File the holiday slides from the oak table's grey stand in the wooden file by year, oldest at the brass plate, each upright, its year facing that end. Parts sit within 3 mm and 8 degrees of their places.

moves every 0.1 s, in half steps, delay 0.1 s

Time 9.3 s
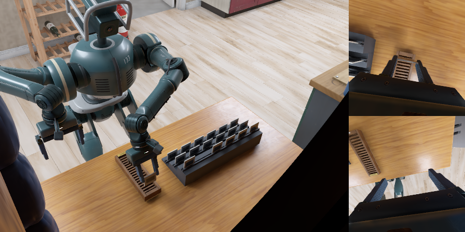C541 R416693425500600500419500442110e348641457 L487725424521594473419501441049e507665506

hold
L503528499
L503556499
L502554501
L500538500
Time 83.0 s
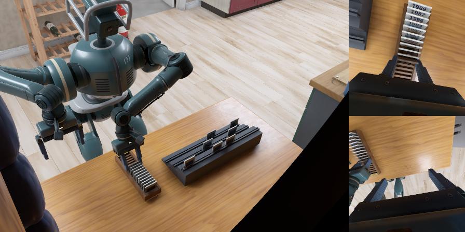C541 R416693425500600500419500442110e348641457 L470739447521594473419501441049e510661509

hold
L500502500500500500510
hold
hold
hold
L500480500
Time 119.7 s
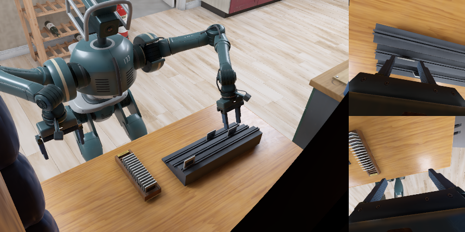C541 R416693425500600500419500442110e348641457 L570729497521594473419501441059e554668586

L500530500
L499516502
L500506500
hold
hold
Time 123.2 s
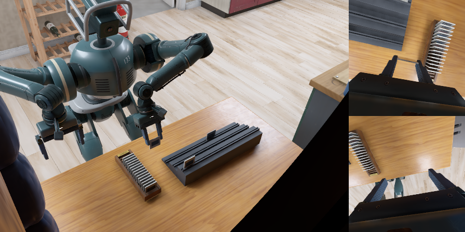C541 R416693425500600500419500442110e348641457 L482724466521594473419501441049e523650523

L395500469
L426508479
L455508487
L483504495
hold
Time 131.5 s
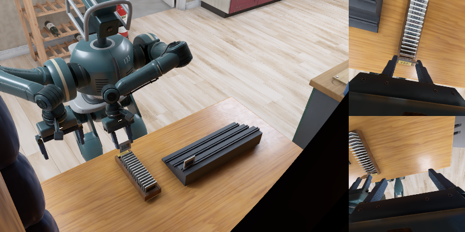C541 R416693425500600500419500442110e348641457 L459726462522594473419501441049e509652513

hold
L500504500
L500528500
L497552501
L497550501
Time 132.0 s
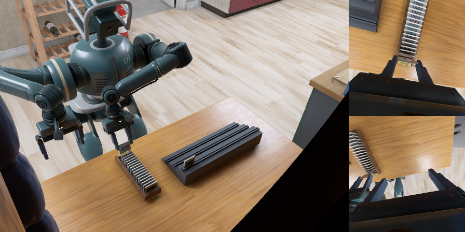C541 R416693425500600500419500442110e348641457 L459730462522594473419501441049e508654511

L500538500
L500528500
L500522500
L502514501
L500510500
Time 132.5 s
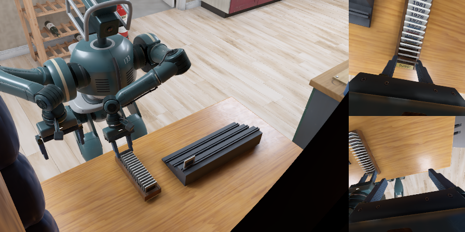C541 R416693425500600500419500442110e348641457 L459739462522594472419501441049e508658509

hold
L500502500
hold
hold
L500502500500500500510
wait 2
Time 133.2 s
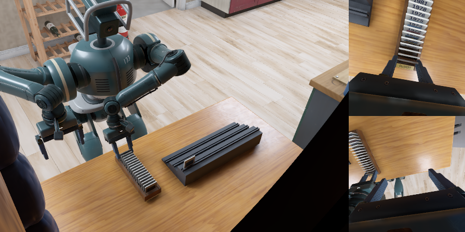C541 R416693425500600500419500442110e348641457 L459740462522594472419501441056e508658509

hold
L500482500
L500452500
L525442493
L567452481
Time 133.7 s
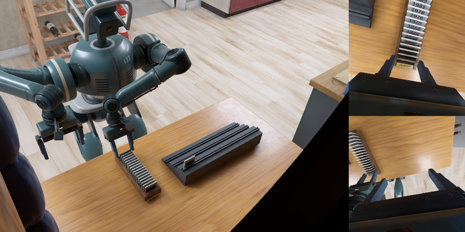C541 R416693425500600500419500442110e348641457 L460733462522594472419501441059e510655512

L597468473
L604476472e558496541
L605478470e552498540
L605478470e549504537
L607480471e546508535
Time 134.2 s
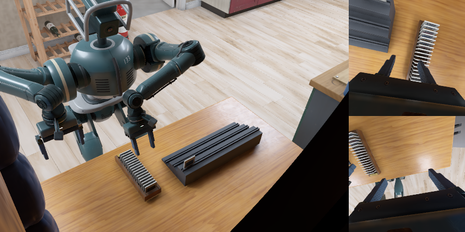C541 R416693425501600500419500442110e348641457 L486724455521594472419501441059e526654523

L606480472
L605480470
L605480470
L592484475
L569490482
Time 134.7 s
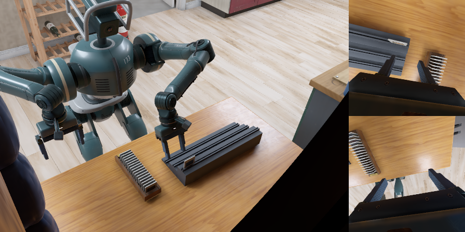C541 R416693425500600500419500442110e348641457 L516719447521594473419501441059e535658530

L540496489
L515498496
hold
hold
hold
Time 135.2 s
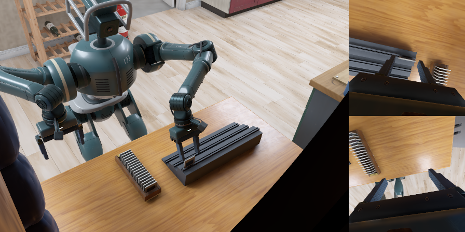C541 R416693425500600500419500442110e348641457 L523718445521594473419501441059e536659530

L498520499
L496538498
L497540501
L500528500
L500516500
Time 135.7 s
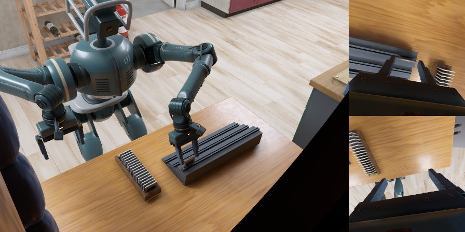C541 R416693425500600500419500442110e348641457 L523725445521594473419501441059e536662529

hold
hold
L499500502
hold
L500500500500502500486
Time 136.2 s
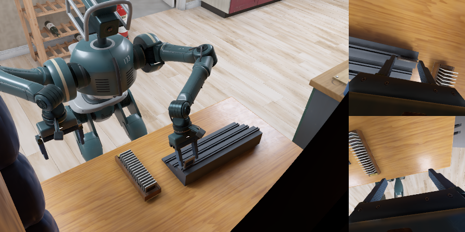C541 R416693425500600500419500442110e348641457 L522726445521594473419501441059e536662529

hold
hold
hold
L500496500
L500474500500498500495
L496454498
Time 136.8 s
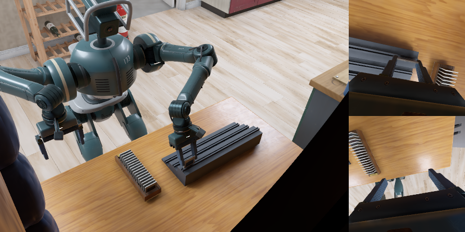C541 R416693425500600500419500442110e348641457 L522725445521594473419501441049e536661530

L471468487e478478486
L440492482
L412504505
L392506531
L385506543
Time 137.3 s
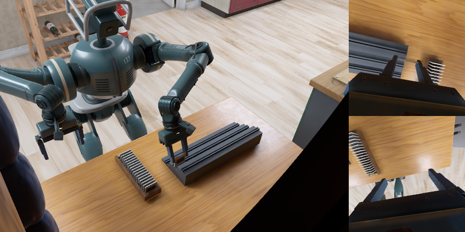C541 R416693425500600500419500442110e348641457 L507720445522594473419501441049e529656525

L383510547
L383510547
L384508545e449476473
L384508545
L388510545
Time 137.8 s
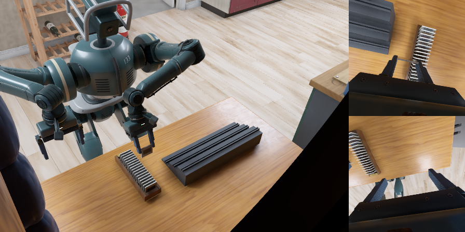C541 R416693425500600500419500442110e348641457 L475723457522594472419501441049e516651518

L411512538
L440514528
L469510515
L492502503
hold
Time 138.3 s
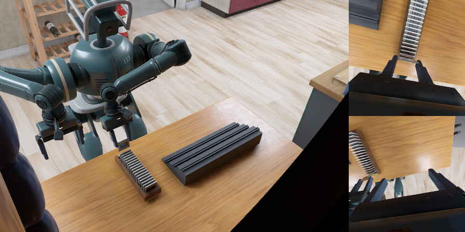C541 R416693425500600500419500442110e348641457 L458726465522594472419501441049e508650513

hold
L498528499
L497554501501500498500
L497552501
L499538502
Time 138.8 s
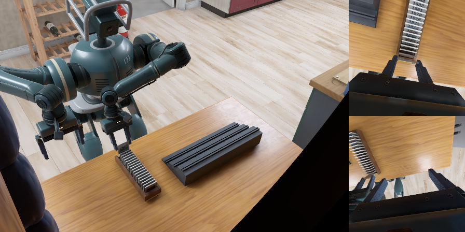C541 R416693425500600500419500442110e348641457 L457733464523594473419502441049e507654511

L499528502
L500522500
L500516500
L500510500
hold
